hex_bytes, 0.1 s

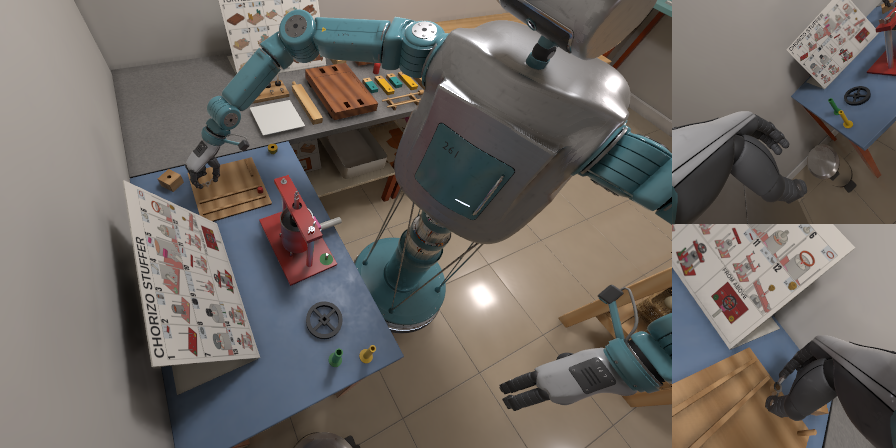R -314 759 632, -1 100 0, -76 -1 -65, 18, tips 15 24 124, 15 70 125, 7 44 68. L 365 539 66, 0 100 0, 94 0 35, 52, tips 15 -13 124, 21 -80 125, 4 -80 125. Base. Camera 840, 8 83 55, 99 -10 0

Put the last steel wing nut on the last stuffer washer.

8677CF6E080A801700F8C8008008008008008008008007ED800800800800800800752800800800800800800800800800800800800
